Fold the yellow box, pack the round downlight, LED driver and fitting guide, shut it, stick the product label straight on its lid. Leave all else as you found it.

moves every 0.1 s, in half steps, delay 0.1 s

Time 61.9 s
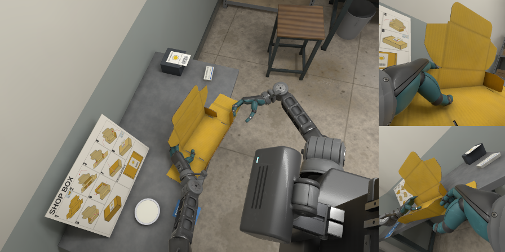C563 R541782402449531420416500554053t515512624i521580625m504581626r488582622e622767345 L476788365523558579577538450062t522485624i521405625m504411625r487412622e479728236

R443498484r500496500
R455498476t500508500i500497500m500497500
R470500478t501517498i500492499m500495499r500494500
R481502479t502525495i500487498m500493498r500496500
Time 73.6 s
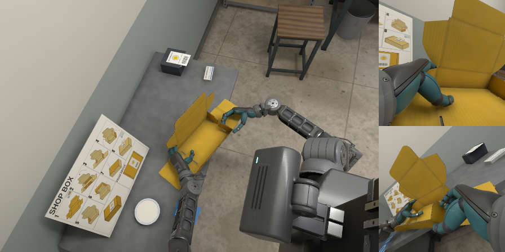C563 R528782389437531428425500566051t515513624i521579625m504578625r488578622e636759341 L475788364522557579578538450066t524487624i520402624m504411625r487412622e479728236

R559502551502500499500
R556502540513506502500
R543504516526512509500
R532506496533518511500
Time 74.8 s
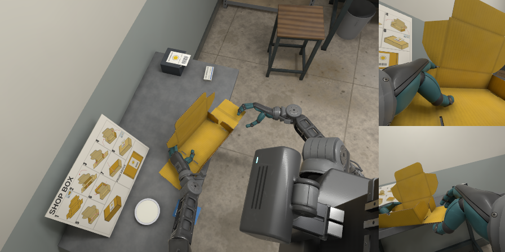C563 R547784398417545468447451570056t515511624i521583625m504582625r488583622e635764317 L475788364522557579578538450066t524487624i520402624m504411625r487412622e479728236

R528510496536518510500e480506456
R526512496535518512500e490502466
R524516497535518512500e492500475
R522520497535516512500e490502480
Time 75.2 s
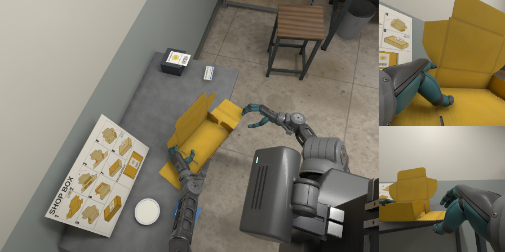C563 R551786399411544490460431560056t515511624i521583625m504582625r488583622e630766308 L475788364522557579578538450066t524487624i520402624m504411625r487412622e479728236

R523520499536518510500e488504487
R521524500536518510500e485508492
R517528501536518510500e483510499
R513538502537516512500e480512510
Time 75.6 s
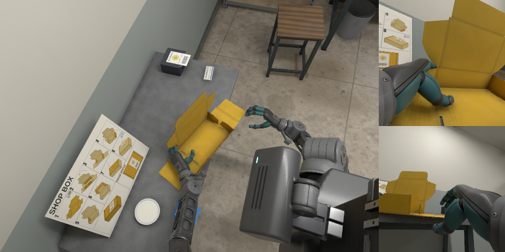C563 R554789399407536511473415545056t515511624i521583625m504582625r488583622e628766305 L475788364522557579578538450066t524487624i520402624m504411625r487412622e479728236

R511544503537516512500e479514521
R506552505537518512500e476518532
R502558508535518510500e468520541
R500562508535518510500e442528543
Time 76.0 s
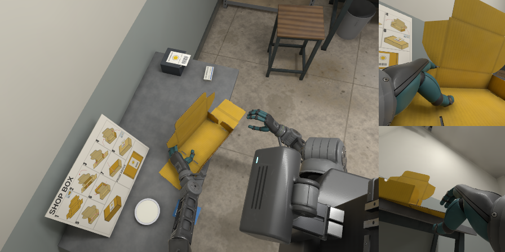C563 R555797401407522530485404524056t515511624i521583625m504582625r488583622e624769308 L475788364522557579578538450066t524487624i520402624m504411625r487412622e479728236

R500560508535516510500e419532543
R501544504523512508500e436524530
R502520501e471510513
R508504500501500498500
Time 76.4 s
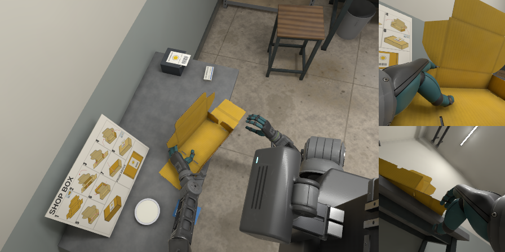C563 R554807403410506544495400504056t515511624i521583625m504582625r488583622e611775316 L475788364522557579578538450066t524487624i521402624m504411625r487412622e479728236

hold
hold
R492500515
R478498530 L518524499t491509500m500499500r500498500
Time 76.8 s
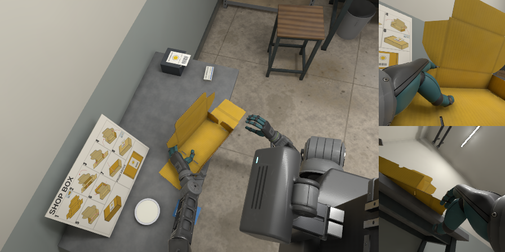C563 R555808403410507544494400503056t515511624i521583625m504582625r488583622e610775317 L475788364522557579578538450066t524487624i521403624m504411625r487412622e479728236

R468498541 Lt491510500m500497500r500496500
R471494536 L516522499t491511500r500496500
R482470522497496505500e477506507 Lt489512500i500506501
R492442507493488511500e490502486 Lt488514500i500507502
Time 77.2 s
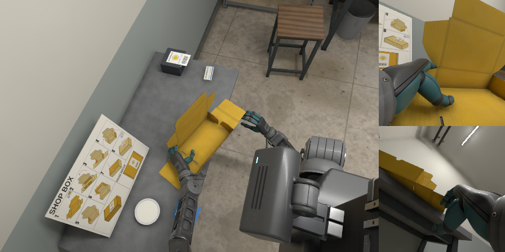C563 R549807410410507544494400503056t515511624i521583625m504582625r488583622e607776322 L475788364522557579578538450067t524488624i521403624m504409625r487409622e479728236

R496428493489482518500e502500479 Lt486516499i501507501
R492428488487480521500 Lt484517498i501507501
R482432481488478522500m501501500 Lt482518497i501507501
R474436476490478522500i500502500r500501500e507498488 Lt480520497i501506501
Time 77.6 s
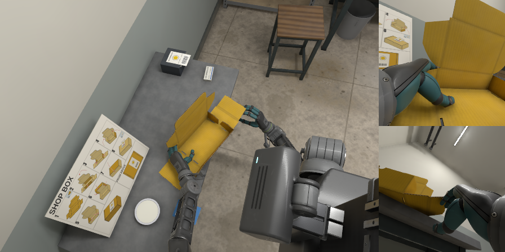C563 R546794409406500534504401510056t515511624i521582625m504582625r488583622e606776319 L475788365523557579578538450067t524489625i521407625m504408625r487408622e479728236

R465444473489480520500m500501500e505498490 Lt479521496
R460452470489480518500t500499500i500503500m500501500e505498494 Lt477521495
R453458468492478515500i500503500r500501500e498500499 Lt476522494
R451466471498478509500t500499501i500503501e495502510 Lt474523493i501503501
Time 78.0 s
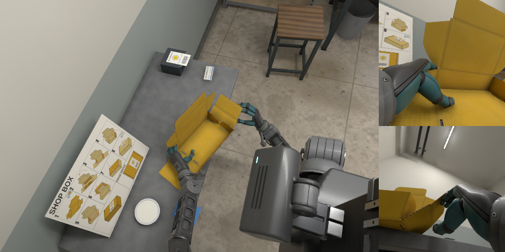C563 R538782404403488520516403519057t515511624i521582625m504583625r487584622e607776317 L475788365523557579579537451067t523491625i521410625m504408625r487408622e479728236

R460476479511478497500e504500526 Lt473524493i501502501
R474484489523478485500 Lt472523492
R484490496528480477500 Lt480517496i501501500r500503500
R487492498528480475500 Lt490501499i501503500m500503500r500505500
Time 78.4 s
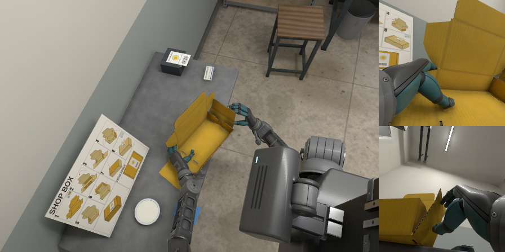C563 R528777399401488504513402516060t515510625i521586626m504583625r487584622e607776322 L474787365523556579579537451068t522493625i520410626m504408625r487408622e479728236

R486494494528480475500i501499499 Lt494490500i501508500m500505500
R486494496528480475500 Lt494486499i500512500m500506499
R487494498528480475500i501498499e528482556 Lt493494500i500509501m500502500
R487494498527482473500i500499500e529478556 Lt493503500i500506501m500499500
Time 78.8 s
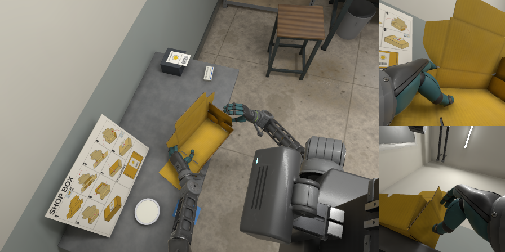C563 R525776398401505490495400497060t515510625i521586625m504584625r487584622e612774332 L475788365523557579578537450058t522484625i521409625m504413625r487413622e479728236

R486496494527482471500i500498500e528476552 Lt494511500i500503501m500497500
R486498494524482470500r500499500e528476550 Lt494513500i500502501m500497500
R483500493524482468500t500505499i500496500m500499500 Lt494515500
R485500492524484468500t501511499i500492500m500497500 Lt494516500i500502500m500498500
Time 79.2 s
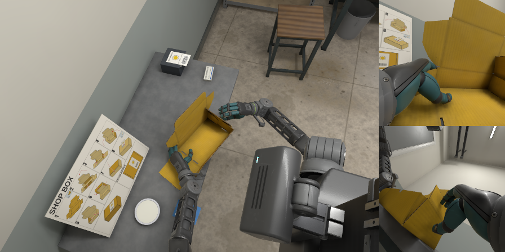C563 R521775397406526480479405477059t515510625i521585625m504584625r487584622e617769343 L475788365522557579578538450056t521481625i520408625m504411625r487413622e479728236

R485500492524484468500t501519498i500488500m500494500
R487502491524484468500t500499500i500498500m500500501r500498500 Lt494517500i501502500
R488502493523486466500t499492500m500501500
R491504492521486465500t499490501i500501500m500501500r500498500 Lt494518500
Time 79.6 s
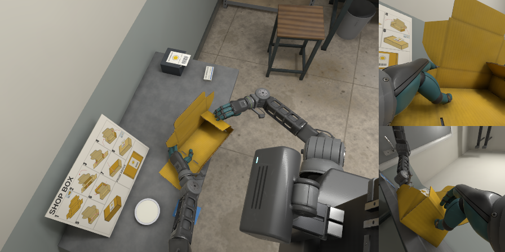C563 R518776396416549476463417459041t516523623i521579625m504580625r487583622e621763353 L475788365522557579578538450058t522481625i520407625m504409625r487413622e479728236

R491506492521488465500i501499501 Lm500499500
R493508492521488465500t500500501i501500501m499500500r500496500e515452556 Li500502501
R493508492520490463500t501508499i501496500m500498499r500495500
R495510491520490463500m500498500 Li500502501
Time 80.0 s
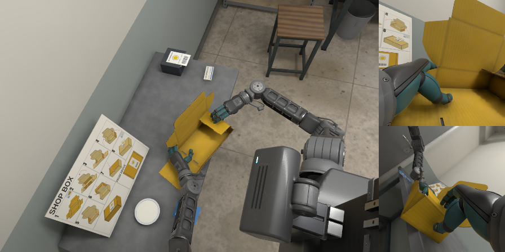C563 R516777395432570478450434444053t515513624i521583625m504581625r488581622e624756363 L475788365522557579578538450059t522482625i521407625m504409625r487413622e479728236

R496512493520490463500
R497516490520490463500
R498518492519492461500
R500526492519494461500m500499500
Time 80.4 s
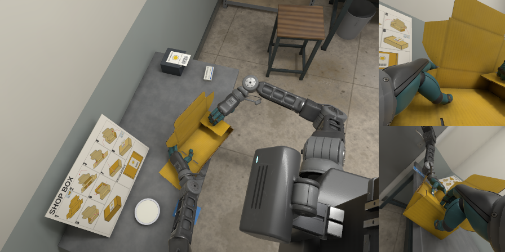C563 R515778395453587484441456433045t516521623i521582625m504580625r488577622e625745374 L475788365522557579578538450061t522483625i521406625m504409625r487413622e479728236

R503534495521496460500
R505544494523498458500e478440551
R506552494523500458500e473438550
R511562495523500460500
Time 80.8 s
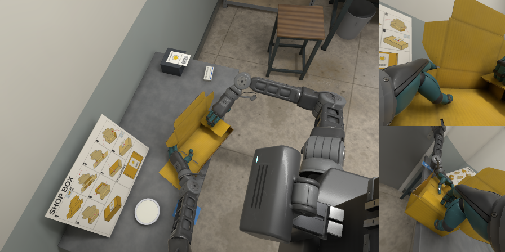C563 R514777395474596494436478426048t516521623i521586625m504582623r488577622e622734384 L475788365522557579578538450061t522483625i520406625m504409625r487413622e479728236

R514570498522502462500t500502500i500491501m500496503r500499500
R508504493498500501500m499497503 L508504493500500500500
Rt499499500i500491501r500501500
Rt499493501i500494500m499500503r500503500
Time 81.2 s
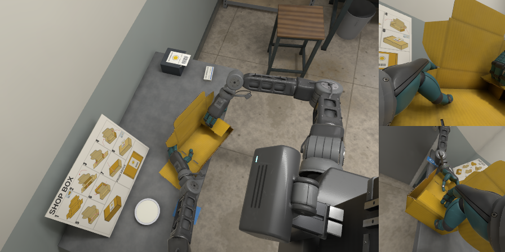C563 R513776395484599498436489424045t516522623i521585625m505580622r488576622e619728389 L474788365523557579578538450063t522486625i520407625m504409625r487413622e479728236

Rt500492501i500499500r500504500
Rt500493501i501499500
hold
hold
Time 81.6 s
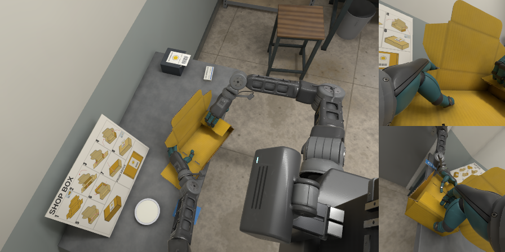C563 R513776394481598497436485425051t515515624i521581625m504580625r488580622e620729388 L475787365523557579578538451067t522491625i520409626m504409625r487413622e479728235

R510508497498510494500t500498500i500499501m500502501r500502500
R515510495495520489500t500496500i500502501m500505501r500505500
R521510494492526486500i500502500m500505501
R522510491490526486500t500494500i500505500m500507501r500506500
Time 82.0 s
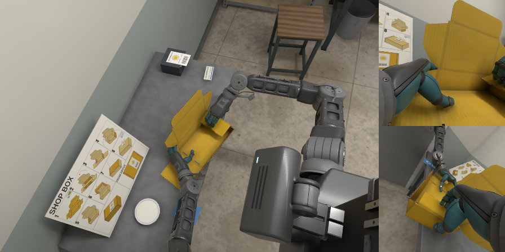C563 R514776394484599497431486429056t515512625i521583626m504583625r488582622e621729387 L475787365523556579578538451067t522491625i520409626m504409625r487413622e479728235

R524510489491528490500t500496500m501505501
R525510486494528494500t500494500i500507500m501505501r500505500
R524510484495528497500
R524510482498528499500t500494500i501507499m502502500r500505500
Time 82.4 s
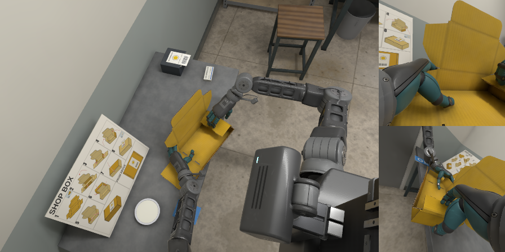C563 R518776392488599494418487444070t515506625i521589626m503594626r487588622e626730384 L475787365523556579578537451068t522491625i520409626m504409625r487413622e479728235

R524510482498528501500i500503500
R523510480498530501500t500494500i500504500m502501500r500506499
R523510480498532501500t500496500i500501500m501499500
R523508478498534499500t500495500i500503500m501500500r501506500
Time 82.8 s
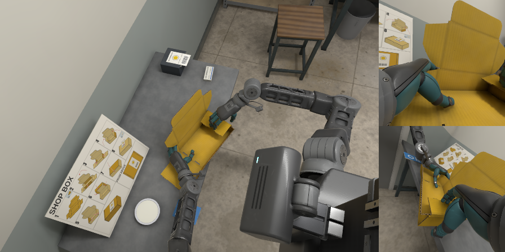C563 R521777389486599495409485461082t515500625i521595625m504600625r487596622e634734376 L475787365523556579578538451068t522491625i520409626m504409625r487413622e479728235

R522506475498536499500
R519506473498540499500t500499500m500496500r500502500
R513504473498542499500m500494501r500499500
R505504475498542499500t500502500i500498500m499493501r500495500
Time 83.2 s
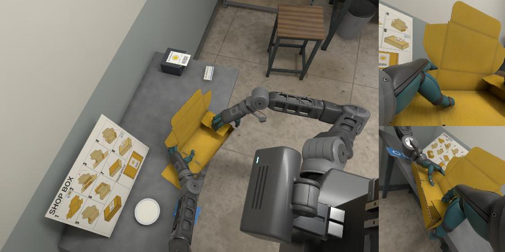C563 R524778385484599498403484484091t515495625i521598625m505604625r488602621e641737367 L475787365523557579578537451068t523492625i520409626m504409625r487413622e479728235

R499504475499540498500r500494501
R497504478499538498500t500504500i500495500r500493501 L505510496
R497504484498526499500m499494500r500493501
R498506494498512501500t500504500i500495500m500489500
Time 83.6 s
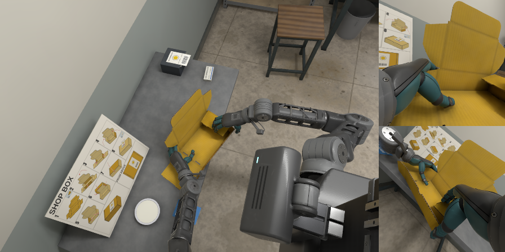C563 R524777380484599503402484511085t515498625i521595625m504601625r488600621e643742360 L475787365523557579578537451068t523492625i520409626m504409625r487413622e479728235

R498506501t500504500m500494500
R498506501498502501500i500495500m500494501r500494500
R498506501498502501500t500504500m500494501r500495500
R498506501499502502500t500504500i500495500m500489500r500489500
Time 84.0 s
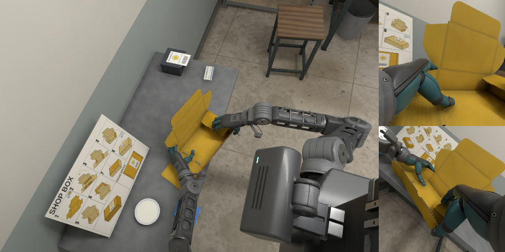C563 R522777379483598504403483515075t515503625i521590625m504595625r488596621e642744359 L475787365523557579578538451068t523492625i520409626m504409625r487413622e479728235

R498506501i500496500m500495500r500494500
R498506501498500501500t500499500i500495500m500490500r500494500
R498506501498500501500i500496500m500495500r500494500
R496506501i500495500m500490500r500494500
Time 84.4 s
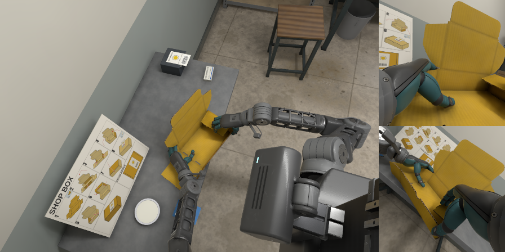C563 R521777380481598504403480516068t515504624i521584625m504590625r488590621e642745358 L475787365523557579578537451068t523492625i520409626m504409625r487413622e479728235

R496506501498502501500t500508500m500498500r500492500
R496508501t501527499i500488499m500494500
R496512501497502490500t502545493i499480496m500490498
R492516502494500481500t503550490i499479495m500489498
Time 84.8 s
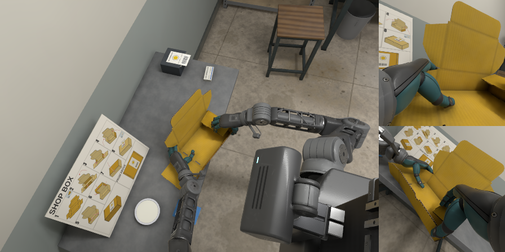C563 R520777380479598504404479516065t516502624i521578625m504586625r488586621e641745358 L475787365523557579578537451068t523492625i520409626m504409625r487413622e479728235

R490516503495500483500t503550488i500483495m500485497r500492501
Rt502549486i500488497m500485498r500487501
Rt502544484i500489497m500482498r500481501
Rt501533489i500496500r500479500
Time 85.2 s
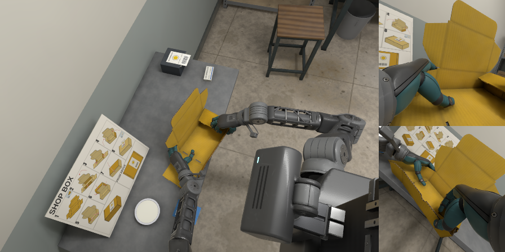C563 R520778380486599504402486515030t517521624i520554620m505578623r487588621e638745363 L475788365523556579579538451068t523491625i520408626m504409625r487413622e479728235

Rt501524493i500503502m500490500
Rt500517496i500509504m499495500
R501512504494506495500t500515497i500510504m499498501r501482499
R504510505493508498500t499508498i500514503m499502501r501489499
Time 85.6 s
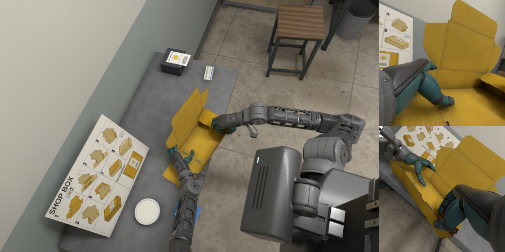C563 R519778380486599505402485514028t516519624i520554621m505571623r487585623e638745363 L475788365523556579579538451068t523491625i520408626m504409625r487413622e479728235

R504510505492510500500t499497500i501520503m500509502r501496499
R506508506492512502500t499494500i501520502m500511502r500499499
R506504506495512504500t500493500i500515501m500513502r500500499
R507502508495512504500t500493500i500509500m499511501r499501499
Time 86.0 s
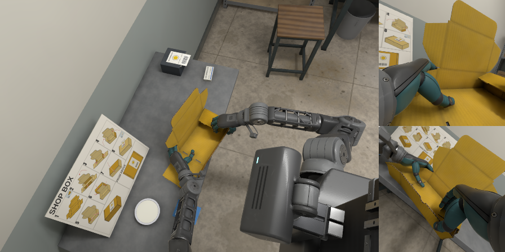C563 R519778380483599503403483519046t515515624i521576626m504577625r489584622e639746361 L475788365523556579579538451068t523491625i520408626m504409625r487413622e479728235

R507500508495512506500t500493500i500507500m500507500r498503500
R506498506496512507500t500496500m500503500r498503500
R508498506499512511500t500495500i500505500m500503500r498505500
R509496508500516515500t500497500r499504500
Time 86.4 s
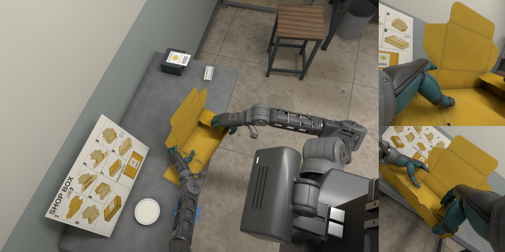C563 R519777381479598503406479526065t515507624i521586626m504588626r488587621e640748356 L475788365523556579579538451069t524493625i520408626m504409625r487413622e479728235

R509494510501520518500t500495500i500505500m500504500r499506500
R511492509503522524500m500503500r500504500
R511494507505518524500t500501500i500499500m500500499r501499500
R507498504505510517500t500502500r501496500
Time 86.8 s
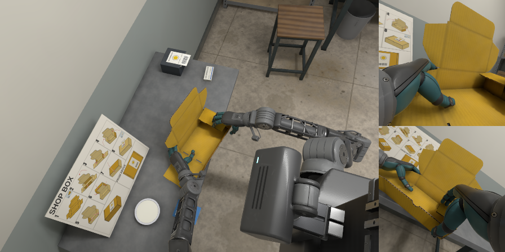C563 R520776383467594507413467536074t515502624i521592626m504591626r487594621e643753345 L475788365523556579579538451069t524493625i520408626m504409625r487413622e479728235

R502500501506502513500t500505500m500495500r501494500
R501502502505500511500i500497500
R502502501505498511500t500511500i500495500r500495500
R502502501505498511500t501526497i500486499m500492499
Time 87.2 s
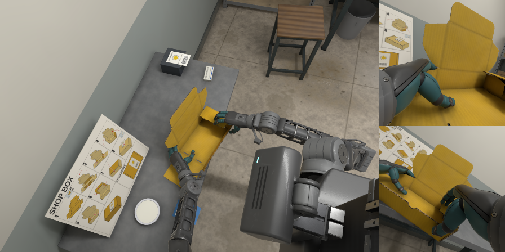C563 R521775384457590512419456538067t515506624i521589626m504589625r488588621e645753337 L475788365523556579579537451070t524493625i520408626m504409625r487413622e479728235

R501502502506496513500t503542490i499478497m500488498r500496500
R500502500507496515500t503539489i499479497m500488498
R501502502507494515500t503529489i500479495m500483498r500495500
R499502502507494517500t501511497i500490498r500485500
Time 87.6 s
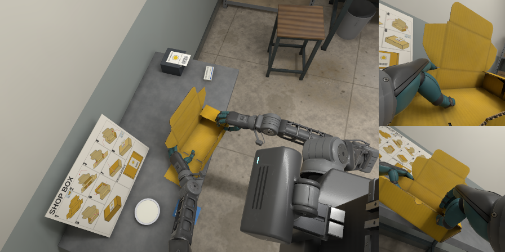C563 R521775384450585515422448535019t517539619i520567623m504578624r488584621e647751336 L475788364523556579579537451070t524493625i520408626m504409625r487413622e479728235

R499502502508494519500t500502500i500497499m500492499r500487500
R501504502508494519500t498486506i500506502m500501501r500494500
R504504501506496513500t498473508i500513503m500508503r500503500
Rt498471507i501515503m500509503r500506500
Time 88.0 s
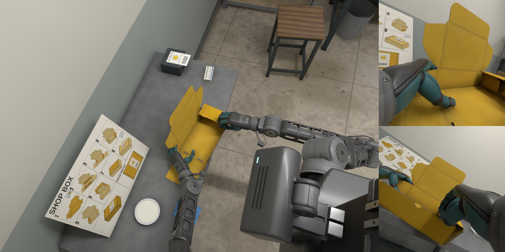C563 R520775385439578516428437529002t517546617i520561622m504567623r488571621e651746339 L475788364523556579579537451070t524494625i519408626m504409625r487413622e479728235

Rt497471506m500508502r500504500
Rt498476503
Rt498482500m500502500
R500512500500500500500t498484500
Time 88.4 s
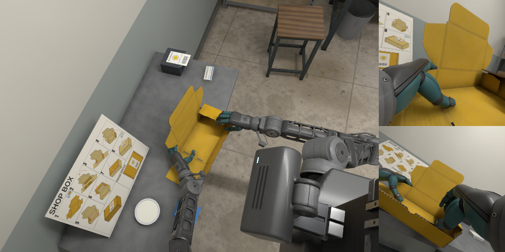C563 R520774385437575517429435527040t516521625i521575625m504577626r488576621e652744340 L475787365523556579579538451071t524494625i520408626m504409625r487413622e479728235

Rt497488499
Rm500498500
Rt499508499i499497500m500498499r500496500
Rt499513499m500497499
